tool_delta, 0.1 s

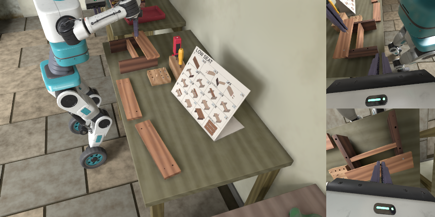R -172 837 1548, -1 100 -1, 10 1 100, 6. L -420 825 1667, 26 71 -65, -93 0 -37, 10. Base. Camera 998, 0 70 71, 100 0 0

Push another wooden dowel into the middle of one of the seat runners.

R529540502499500500494 L500500500500500500500 B500500500
